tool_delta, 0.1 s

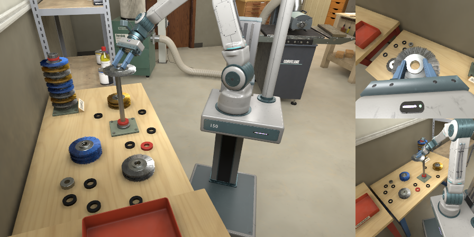R -243 355 1015, -45 64 -62, -81 1 59, 44. Base. Camera 730, 1 52 85, 100 -1 0

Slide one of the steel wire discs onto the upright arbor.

R487546472498500501490 B500500500
